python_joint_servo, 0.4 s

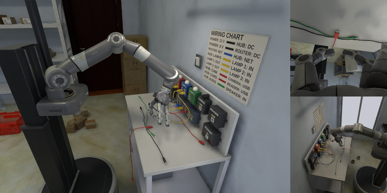R joints -31 62 -42 78 -6 94 27, 590 0 95, -44 -24 -87, 40 -91 5, 22, tips 0 -24 158, 30 124 157, 0 22 160, -30 124 157. Torso joints 781. Camera 507 -860 671, 4 89 -45, 100 -4 -1
arm.servo_j([-0.542, 1.080, -0.738, 1.362, -0.107, 1.648, 0.470])
arm.gripper.move(0.022)
arm.move_thumb(0.000, -0.024, 0.158)
arm.move_index(0.030, 0.124, 0.157)
arm.move_middle(0.000, 0.022, 0.160)
arm.move_ring(-0.030, 0.124, 0.157)
torso.move(0.781)

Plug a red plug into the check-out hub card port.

arm.servo_j([-0.516, 1.126, -0.723, 1.341, -0.069, 1.643, 0.505])
arm.move_index(0.030, 0.124, 0.158)
arm.move_middle(0.000, 0.021, 0.160)
